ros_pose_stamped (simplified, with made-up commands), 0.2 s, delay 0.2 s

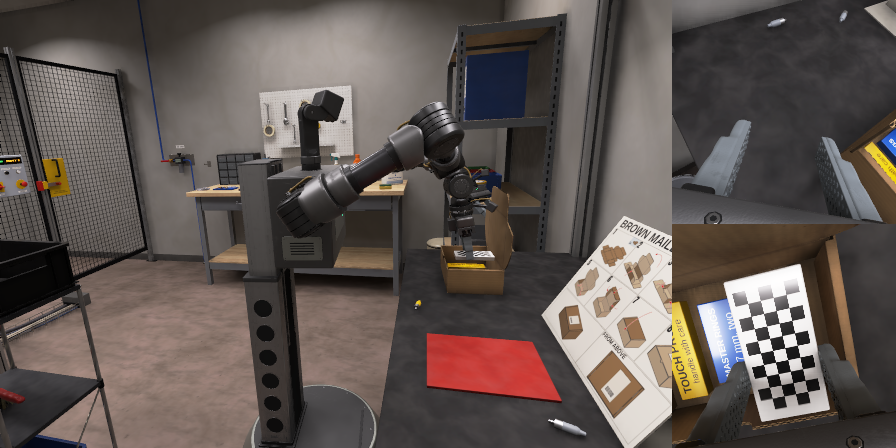R 529 -55 110, 17 -1 -99, -6 -100 0, 55. L 672 224 165, 51 -57 -65, -75 -66 -1, 53. Base. Camera 281 -1149 476, -13 96 -24, 99 13 -5
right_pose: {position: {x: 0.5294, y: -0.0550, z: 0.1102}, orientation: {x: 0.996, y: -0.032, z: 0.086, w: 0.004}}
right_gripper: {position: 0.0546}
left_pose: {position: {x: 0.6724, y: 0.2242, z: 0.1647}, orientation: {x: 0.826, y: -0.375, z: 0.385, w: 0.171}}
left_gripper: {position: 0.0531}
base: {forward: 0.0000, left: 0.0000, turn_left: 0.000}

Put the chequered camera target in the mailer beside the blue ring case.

right_pose: {position: {x: 0.5293, y: -0.0559, z: 0.0551}, orientation: {x: 0.996, y: -0.033, z: 0.087, w: 0.004}}
right_gripper: {position: 0.0404}
left_pose: {position: {x: 0.6723, y: 0.2246, z: 0.1646}, orientation: {x: 0.826, y: -0.375, z: 0.385, w: 0.171}}
